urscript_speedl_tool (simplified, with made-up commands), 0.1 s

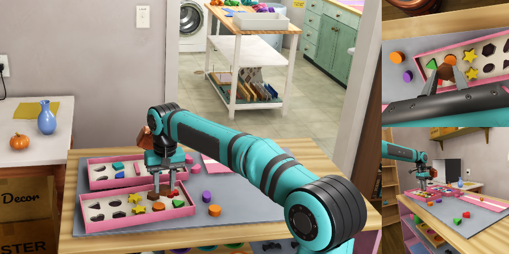R -46 758 1144, 0 100 0, -95 0 -30, 35. Base. Camera 852, 2 44 90, 100 -4 0

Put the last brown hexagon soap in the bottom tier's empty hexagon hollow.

speedl(in_tool([0.025, 0.213, 0.004, 0.04, 0.00, 0.31]), a=5)
rq_move(195)
set_base([0.000, 0.000, 0.00])
